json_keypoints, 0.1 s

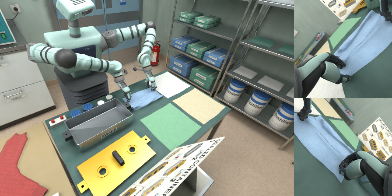R 476 107 854, 1 0 -100, 100 0 1, 4, tips 14 43 98, 18 53 103, 4 66 104. L 482 303 856, 0 0 -100, -100 1 0, 32, tips 12 -24 106, 18 -66 106, 4 -71 105. Base. Camera 1123 -320 1517, -56 52 -65, 64 76 6
{"right": {"points": [475.1, 106.7, 974.3, 464.3, 106.8, 854.2, 488.0, 106.7, 854.4], "thumb": [14.4, 43.0, 98.2], "index": [17.5, 52.6, 103.0], "middle": [3.8, 66.1, 104.0]}, "left": {"points": [482.2, 303.2, 976.2, 456.5, 303.0, 856.2, 508.1, 302.5, 856.2], "thumb": [12.2, -24.4, 105.6], "index": [18.2, -66.4, 105.7], "middle": [3.5, -70.7, 105.0]}, "base": [0.0, 0.0, 0.000]}

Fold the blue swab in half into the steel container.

{"right": {"points": [476.3, 106.6, 973.8, 457.3, 106.7, 853.8, 496.2, 106.5, 853.9], "thumb": [12.4, 31.0, 104.2], "index": [17.5, 54.6, 105.0], "middle": [3.8, 67.1, 105.0]}, "left": {"points": [483.0, 303.3, 975.2, 461.1, 302.9, 855.2, 505.0, 302.5, 855.2], "thumb": [13.2, -32.4, 104.6], "index": [18.1, -65.7, 105.6], "middle": [3.6, -70.4, 105.0]}, "base": [-0.1, 0.1, 0.000]}
